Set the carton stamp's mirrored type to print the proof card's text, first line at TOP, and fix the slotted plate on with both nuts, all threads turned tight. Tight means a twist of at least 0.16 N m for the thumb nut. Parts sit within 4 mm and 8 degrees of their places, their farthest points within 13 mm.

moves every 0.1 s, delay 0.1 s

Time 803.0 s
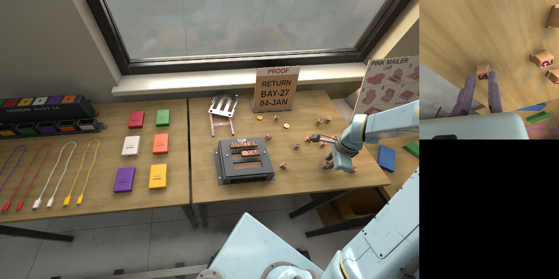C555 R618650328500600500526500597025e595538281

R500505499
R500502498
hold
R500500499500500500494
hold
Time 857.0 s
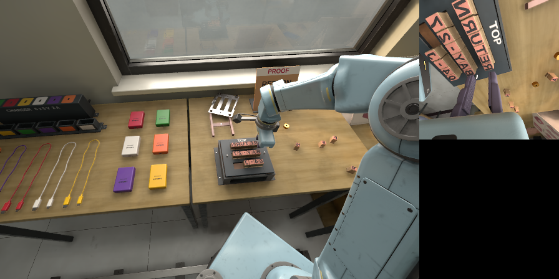C555 R550631343500600500505500600025e562529281

R536500550501510500500
R536501551500510500500
R536501551500509500500
R535501550501509499500
R532505546501509499500
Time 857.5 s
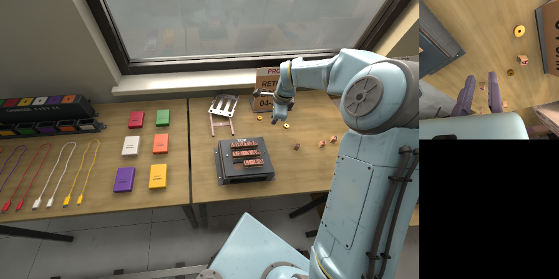C555 R572631373500600499525501597025e571547301

R529511542501508500500
R522522531500506500500
R513530518500503500500
R505527509
R502518503501501500500
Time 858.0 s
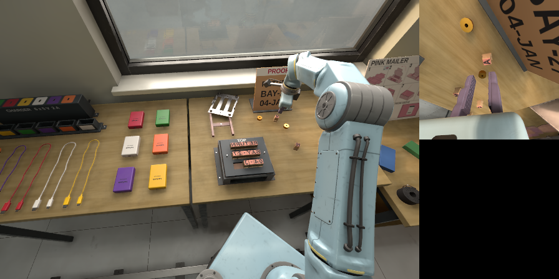C555 R583639389500600499535501594025e575563313

R500508500
hold
hold
hold
hold
hold
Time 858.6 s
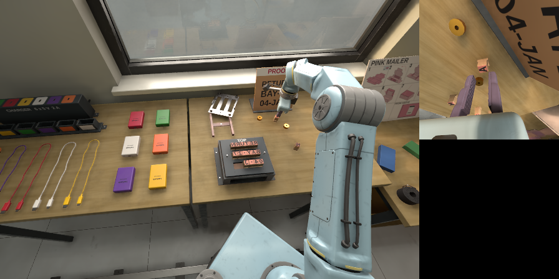C555 R584644390500600500536500593025e575566314

hold
R500506500
R499512500500501500500
R499516500e504506502
R500516500
R501514499
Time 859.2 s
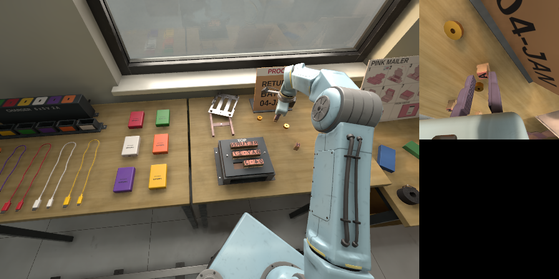C555 R583649390500600500537500593025e576567315

R500510500500500500491
R500505499
R499502498
R499501498500500500494
hold
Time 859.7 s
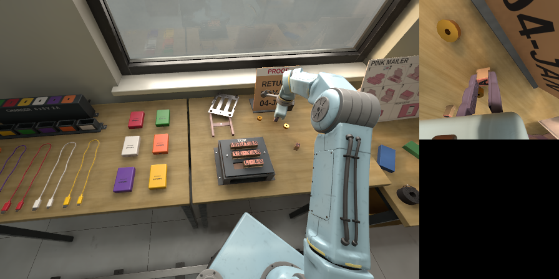C555 R583653390500600500537500593018e576569316

hold
R500494500
R500485500500499500500
R499470498500497500500
R496459495500492500500
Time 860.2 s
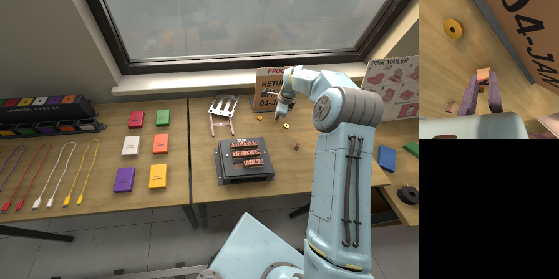C555 R583648389500600500536500593018e576567315

R490454487500482500500
R485457480499472500500
R482470475499464499500
R481485473499461500500
R480494472499460500500
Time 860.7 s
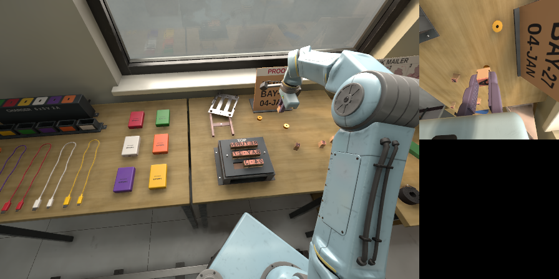C555 R576628380500600500489500599018e575552305

R480498472500461500500
R480500472500461500500e506483481
R480500471499460500500
R480500472499460500500
R479500472500460500500
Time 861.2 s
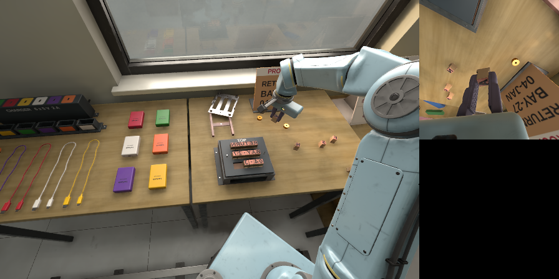C555 R565627364500600500424500565018e576541293

R480500472500461500500
R480500472499461500500
R479500472499460500500
R480500472500460500500
R479499472500460500500
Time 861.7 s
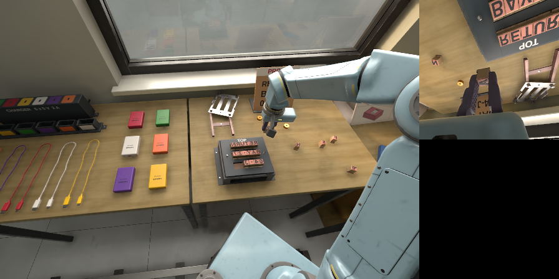C555 R554628349500600500400500495018e577534285

R479500472500460500500e504493487
R480500472499461501500
R481500471499460501500
R480499472500460500500
R479499472500460500500
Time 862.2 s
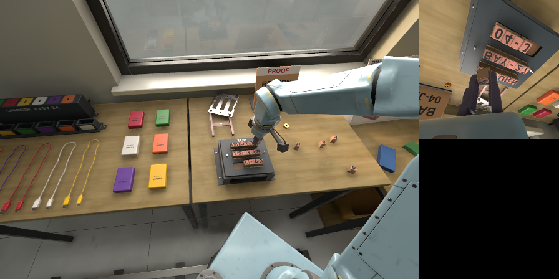C555 R543627332501600499437500422018e578529276

R479500472500460500500
R480500472500461501500
R482500475500465501500
R485501479499471500500
R490504487499481500500
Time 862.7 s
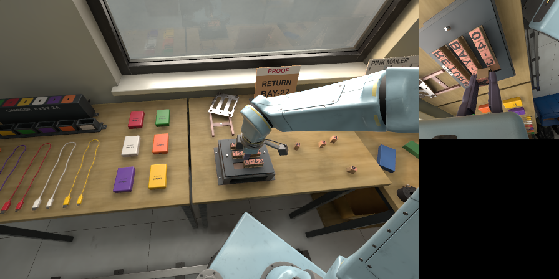C555 R533627319500600500495500400018e578527273

R495507493500490500500
R498506498500496501500
hold
R500500500500500500500
hold
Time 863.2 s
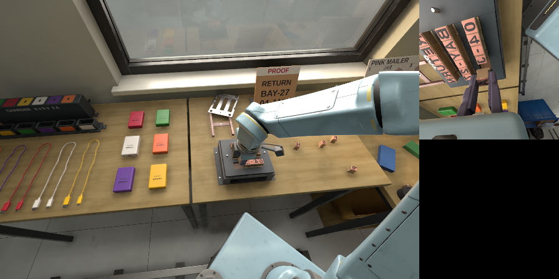C555 R531630316500600499509499400018e578527274

hold
hold
hold
R501503500
R502506500
R502510500e502504508
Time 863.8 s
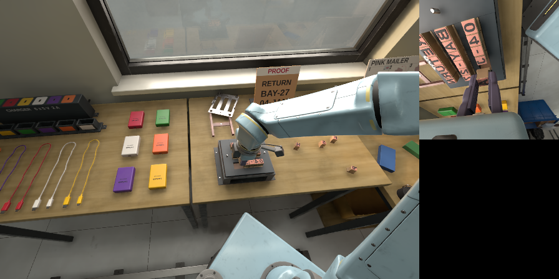C555 R531630316500600499509499400018e578527274

R501512500e502505510
R500512501e500505509
R500510500e499504507
R500508500e499503506
R500507500e499503505
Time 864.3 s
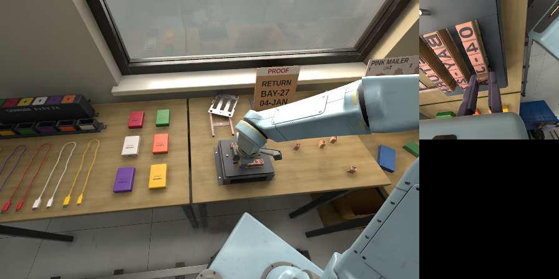C555 R532637316500600499509499400018e578530279

R502505500e501502503
R504503500e502501501
R502502500e501501501
R500502499500500499500e500501501
hold
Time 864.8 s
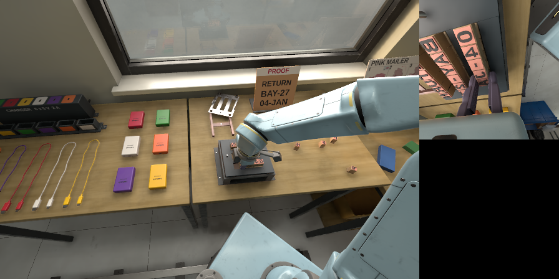C555 R533638316500600499510499400018e579531280

R500501500500500500500
hold
hold
R500501500500500500510
R500501500500500500507
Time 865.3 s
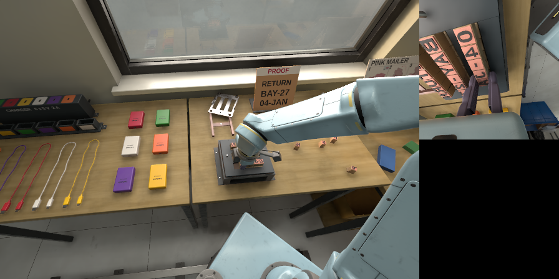C555 R532638316501600500510499400018e578531280

hold
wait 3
R500499499
R501497498
R501492499
R501488500
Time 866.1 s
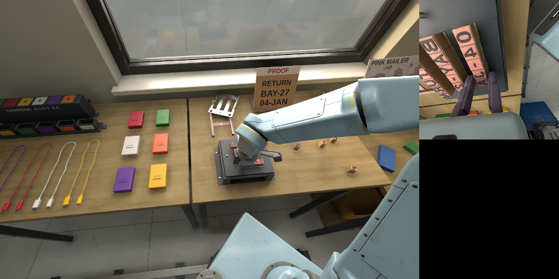C555 R533638316501600500510499400025e579531279

R505484503500501500500
R513482506500503500500
R527488512500506500500
R539496518500509500500
R548501522500511500500
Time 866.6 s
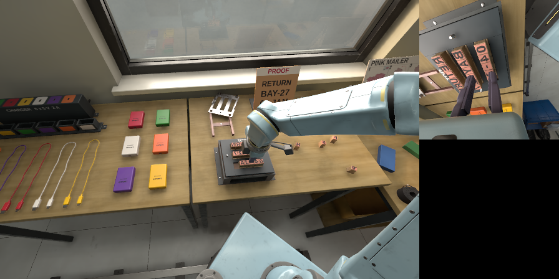C555 R541630320501600500503500400025e582528273

R553501524500512500500
R556500525500512500500
R557500526500513500500
R555501525501513500500
R554502525501512500500
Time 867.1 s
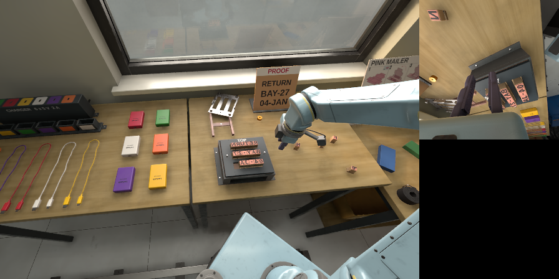C555 R573630334500600500478500403025e596533272

R551505523500511499500e524516508
R546512521500510499500e523518511
R532523515500507500500
R518530509500504500500
R507526504
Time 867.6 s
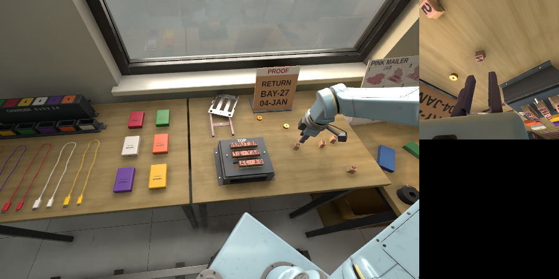C555 R593640344500600500463499407025e607543278

R502517501
R500508499
hold
hold
R500500500500501500500
hold
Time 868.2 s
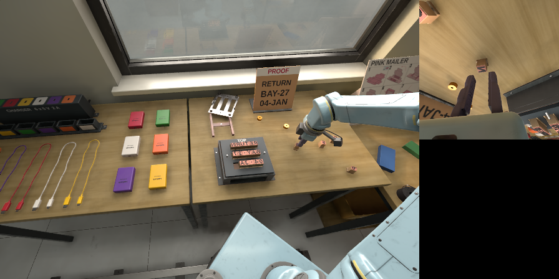C555 R594644344500600500463500407025e608545281

hold
hold
R501506501500501500500
R501512502500502500500
R501516502
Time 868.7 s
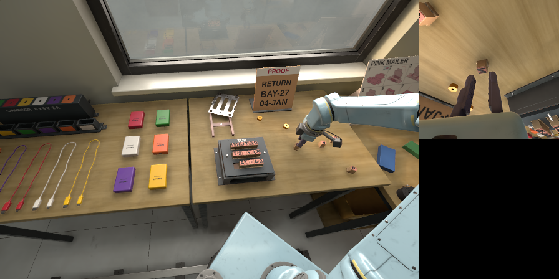C555 R594646344500600500461500408025e608545281

R500515500
R500513499
R500510500500500500491
R501506501
R501502502
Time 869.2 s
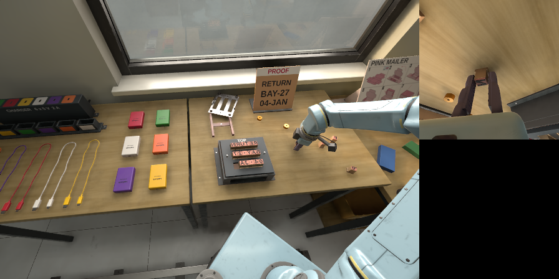C555 R594653345500600500460500408019e610549285

R501500502501500500494
hold
hold
hold
R500494500
R499486500
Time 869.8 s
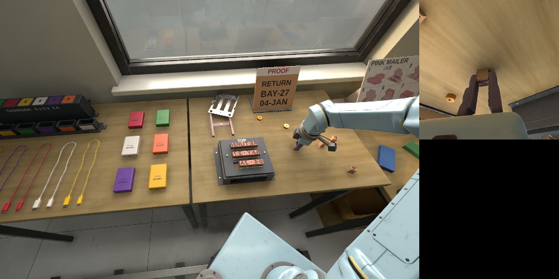C555 R595653345500600500460500408018e610549285

R497472499
R493461497499499500500
R481455492500496500500
R468458486500493500500
R456469481499490500500
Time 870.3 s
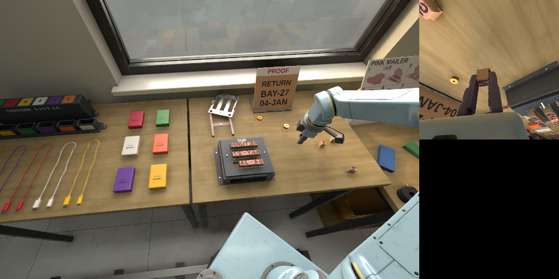C555 R591637344500600501463500407018e605540277

R448483478499489500500e478483488
R443493476499488500500e479486492
R442497474500487500500
R443500475500488500500
R442500475499488500500
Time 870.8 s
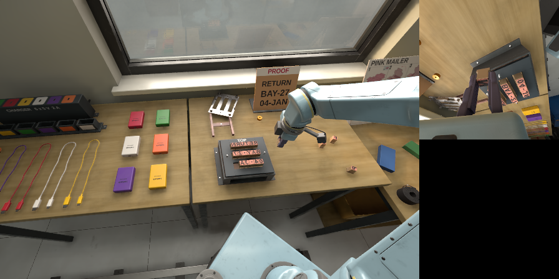C555 R563628331501600500483500401018e592530271

R444500476499488501500
R447500477500488501500
R454500480500490500500
R463501484500492500500
R478505490499495501500
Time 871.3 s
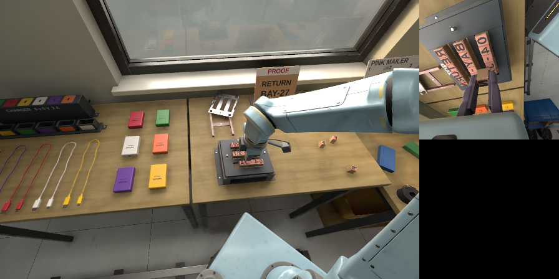C555 R534628318501600500505500400018e579527273

R489507495
R496505499500499500500
R499502500
hold
hold
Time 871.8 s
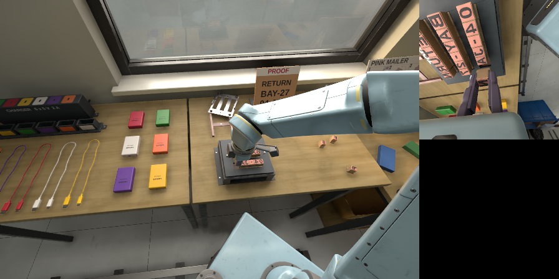C555 R528630316501600499510499401018e576528275

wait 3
R501502500
R501505501500501500500
R501509501
R500511500
R500511499
